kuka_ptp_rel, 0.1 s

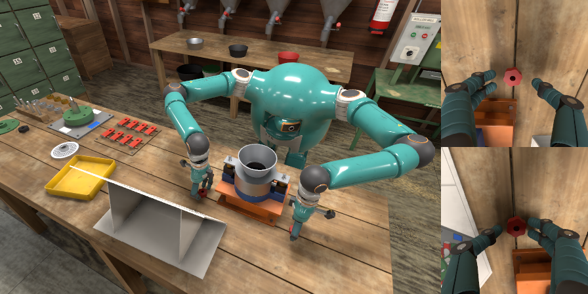R joints 113 61 -79 90 96 -86 -126, 566 -176 29, -1 -1 -100, -100 0 1, 42, tips 0 -29 145, 12 30 146, -12 30 146. L joints 116 61 -82 90 -82 85 54, 566 174 40, 0 0 -100, 100 -1 0, 59, tips 0 38 145, 12 -39 147, -12 -38 146. Torso joints 371. Base. Camera 1025 134 726, -68 -34 -66, -44 90 -1

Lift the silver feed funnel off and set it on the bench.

R: PTP_REL {A1 0.59, A2 0.19, A3 0.40, A4 -0.05, A5 0.45, A6 -0.82, A7 -0.05}
R: GRIP(43.4)
L: PTP_REL {A1 1.76, A2 0.38, A3 0.93, A4 -0.23, A5 1.28, A6 2.22, A7 -0.01}
L: GRIP(108.6)
L: SET_thumb({thumb_x 0.0, thumb_y 9.3, thumb_z 0.2})
L: SET_index({index_x 0.0, index_y -9.0, index_z -0.8})
L: SET_middle({middle_x 0.0, middle_y -7.9, middle_z 0.2})
